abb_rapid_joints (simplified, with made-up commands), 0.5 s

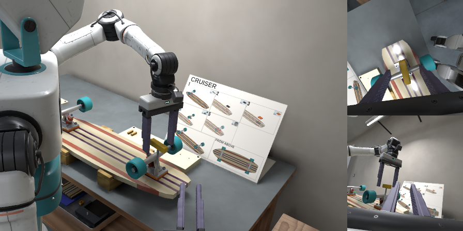R joints 1 28 2 89 -39 75 -94, 449 -179 190, 28 88 37, 95 -30 0, 30. L joints 113 20 -105 98 -69 81 4, 426 48 191, 0 0 -100, -94 -35 0, 81. Torso joints 391. Base. Camera 151 -827 748, 30 84 -44, 95 -30 8
T_ROB_R: MoveAbsJ [1.4,28.3,1.6,89.3,-39.4,74.6,-94.4], v10, fine, tool0;
T_ROB_R: g_MoveTo 29.7;
T_ROB_L: MoveAbsJ [113.5,19.9,-104.8,98.4,-69.0,80.9,4.5], v10, fine, tool0;
T_ROB_L: g_MoveTo 81.0;
Set_torso [391.5];
Set_base [0.0,0.0,0.0];

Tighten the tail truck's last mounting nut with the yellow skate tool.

T_ROB_R: MoveAbsJ [1.3,28.3,1.6,89.2,-39.4,74.7,-94.5], v10, fine, tool0;
T_ROB_L: MoveAbsJ [120.0,18.2,-112.7,98.9,-63.1,74.5,63.9], v80, fine, tool0;
Set_torso [392.3];
Set_base [-0.1,0.0,0.0];
